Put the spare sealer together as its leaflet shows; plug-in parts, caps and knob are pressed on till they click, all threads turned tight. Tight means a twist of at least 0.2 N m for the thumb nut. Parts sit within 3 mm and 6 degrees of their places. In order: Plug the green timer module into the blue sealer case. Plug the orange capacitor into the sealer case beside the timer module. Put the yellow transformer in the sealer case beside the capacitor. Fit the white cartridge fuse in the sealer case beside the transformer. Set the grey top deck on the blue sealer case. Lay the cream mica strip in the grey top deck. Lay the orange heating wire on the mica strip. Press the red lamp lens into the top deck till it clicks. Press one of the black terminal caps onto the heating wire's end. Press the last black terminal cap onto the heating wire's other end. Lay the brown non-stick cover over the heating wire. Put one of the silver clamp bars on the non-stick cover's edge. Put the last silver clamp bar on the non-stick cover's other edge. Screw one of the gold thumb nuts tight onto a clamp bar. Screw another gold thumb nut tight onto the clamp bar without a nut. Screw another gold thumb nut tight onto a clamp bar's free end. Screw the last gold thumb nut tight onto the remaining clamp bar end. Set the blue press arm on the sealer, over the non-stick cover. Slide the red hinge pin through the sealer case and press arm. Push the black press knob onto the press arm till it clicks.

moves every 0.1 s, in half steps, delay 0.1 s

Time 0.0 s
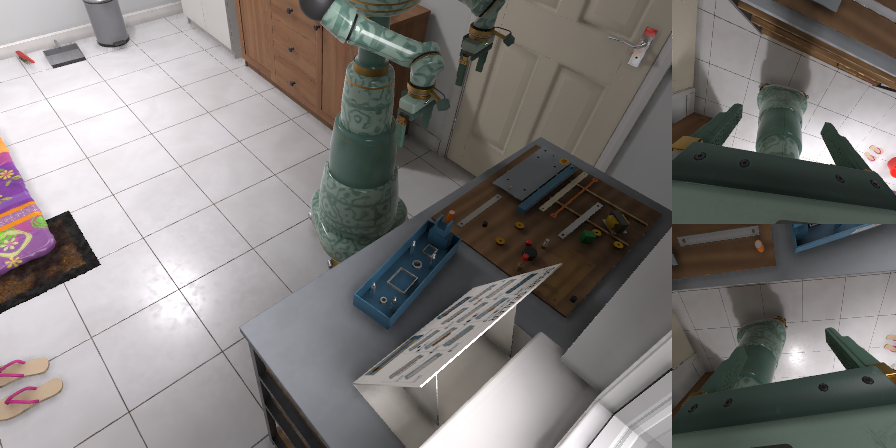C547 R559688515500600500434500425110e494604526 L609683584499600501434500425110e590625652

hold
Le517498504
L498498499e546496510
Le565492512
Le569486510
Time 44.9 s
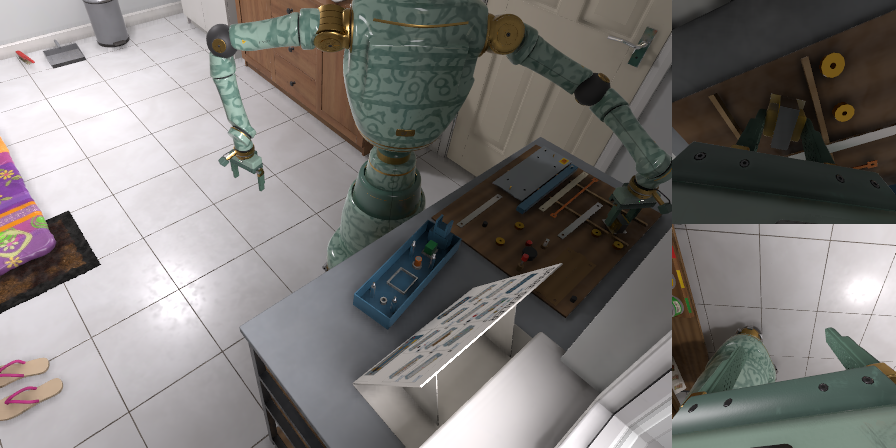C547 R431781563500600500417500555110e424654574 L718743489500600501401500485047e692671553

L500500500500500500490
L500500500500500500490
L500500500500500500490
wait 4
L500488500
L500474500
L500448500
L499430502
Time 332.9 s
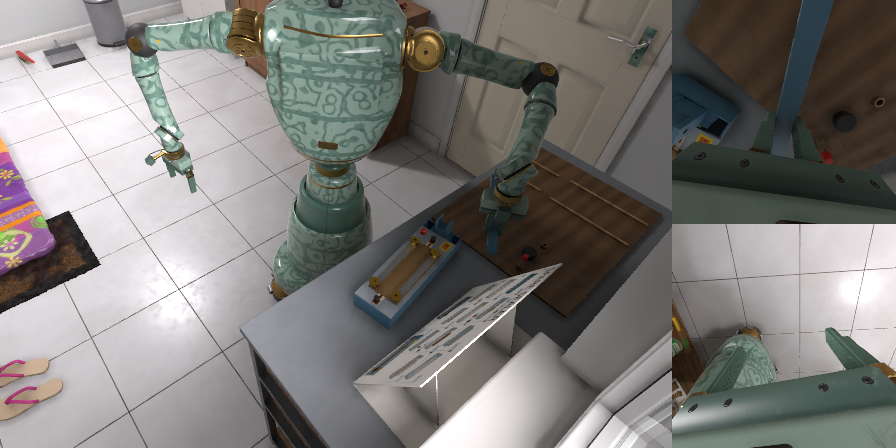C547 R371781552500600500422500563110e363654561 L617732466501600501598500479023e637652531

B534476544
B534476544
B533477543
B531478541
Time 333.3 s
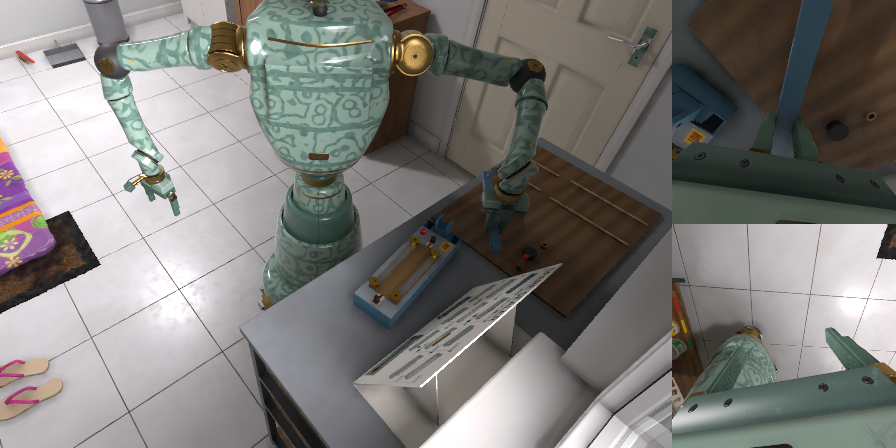C547 R363781521500600500415500552110e354654529 L618732468500600501600500492023e630652535

B528480537
B524483531
B519486524
L500498503 B512490517
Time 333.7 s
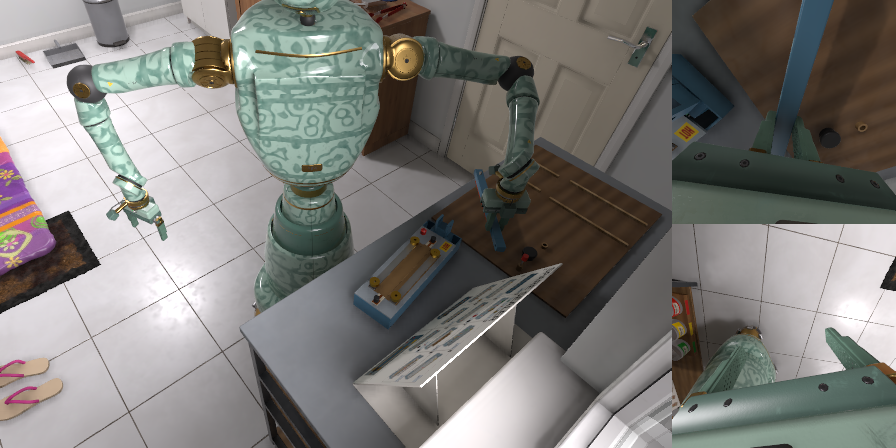C547 R360781496500600501410500543110e350654505 L618732470500600501600500503023e624652537

B506495509
B504496506
B507489514
B514479526
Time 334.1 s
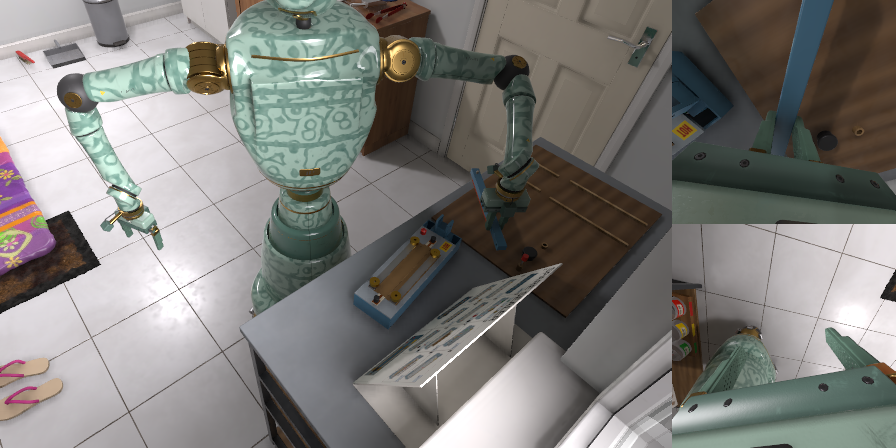C547 R359780489500600500408500540110e349654497 L619732471500600501600500506023e621652538

B521469538
B526462548
B529458554
B532456558
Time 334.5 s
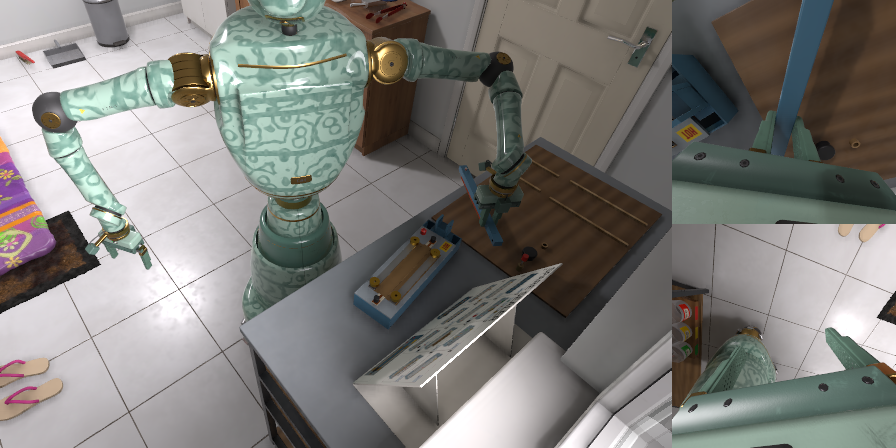C547 R354781461500600500404500528110e342654465 L613732476500600501598500518023e607652543

B532455558
B528459552
B524465544
B518473533
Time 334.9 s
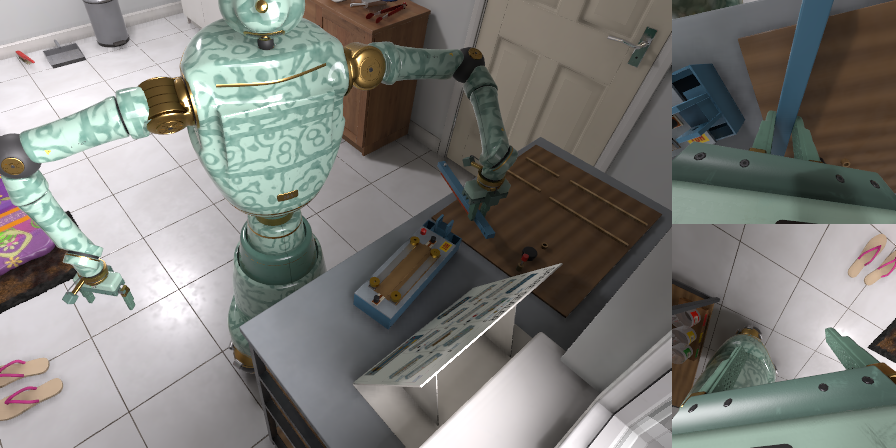C547 R352781425500600501401500512110e341654428 L606732481500600501594499534023e589652547

B511483521
hold
hold
hold
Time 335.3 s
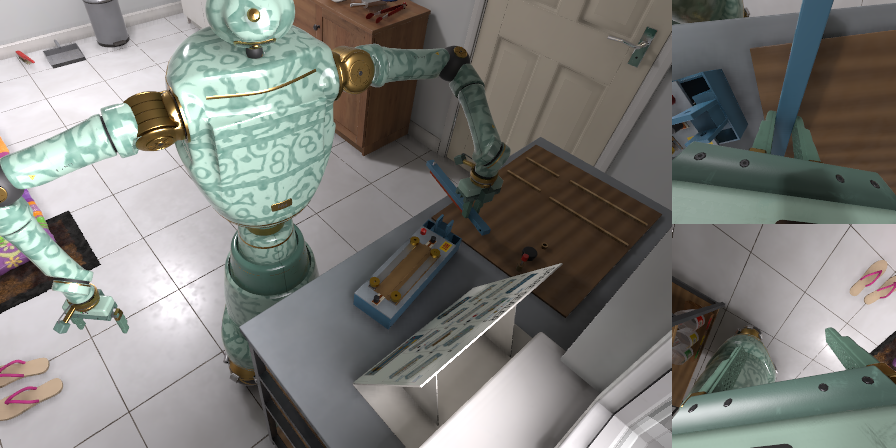C547 R353781413500600501400500507110e341654420 L604732483500600501592499539023e585652548

hold
hold
hold
hold
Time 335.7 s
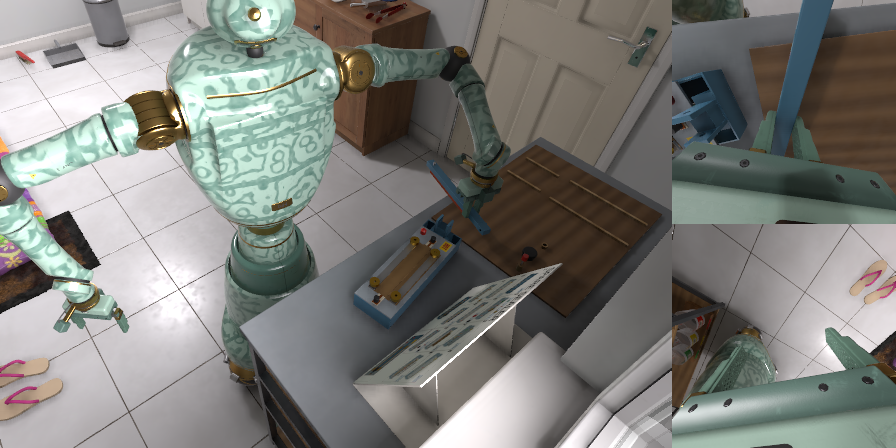C547 R353781413500600500400500507110e341654420 L604732483500600501592500539023e585652548

L498480499502496501500
L494464495502488501500
L486456491501474498500
L480456486500462500500
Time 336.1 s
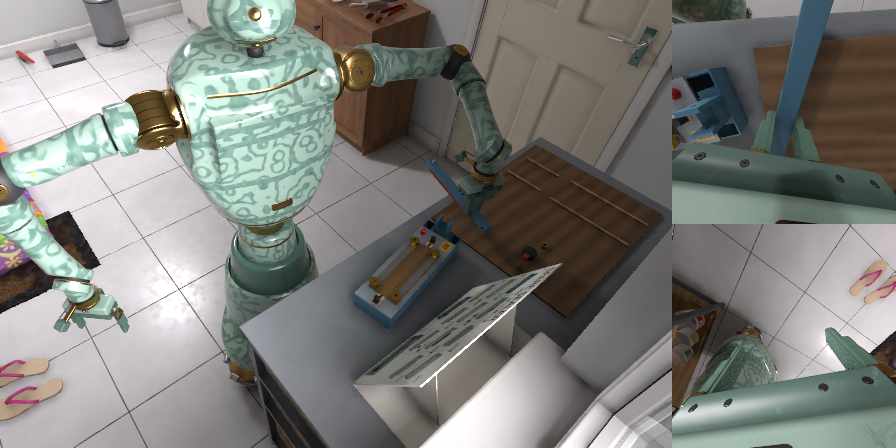C547 R353781414500600500400500507110e341654420 L603727482500600501589500545023e585649548

L475458480500450500500
L469462477502440501500
L468468476502438501500
L469472475502438501500
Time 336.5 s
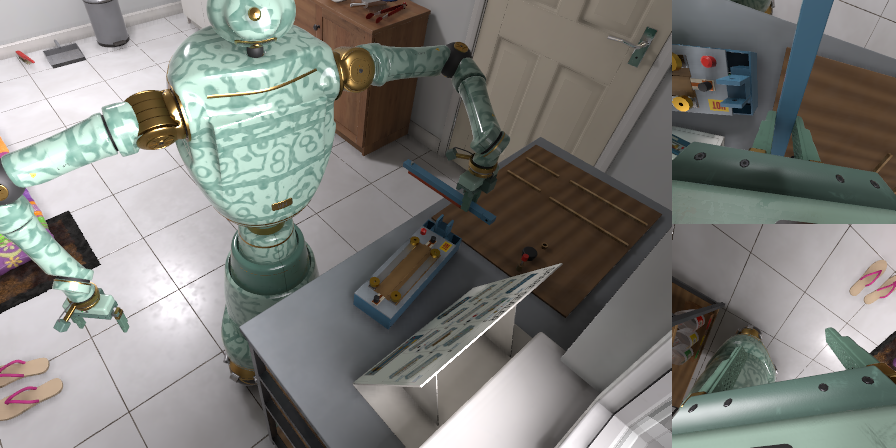C547 R353781414500600500400500507110e341654420 L598719478500600501564499577023e586650547

L469478475500438500500
L469480475500436500500
L468482476502434501500
L468484476502436501500
